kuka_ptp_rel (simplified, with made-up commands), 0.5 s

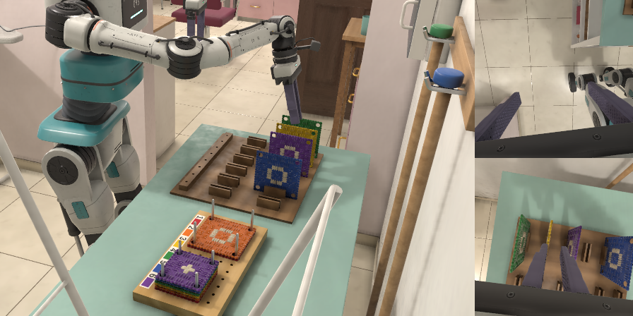R joints 81 6 -72 58 58 -92 55, 636 -62 165, 27 -7 -96, -14 -99 4, 24. L joints 93 98 -75 144 104 -101 47, 241 350 222, 0 0 -100, 0 -100 0, 128. Torso joints 391. Base. Camera 668 -1453 775, -12 87 -48, 98 17 6

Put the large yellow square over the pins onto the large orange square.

R: PTP_REL {A1 0.24, A2 -2.40, A3 0.97, A4 -4.67, A5 0.60, A6 1.07, A7 -0.54}
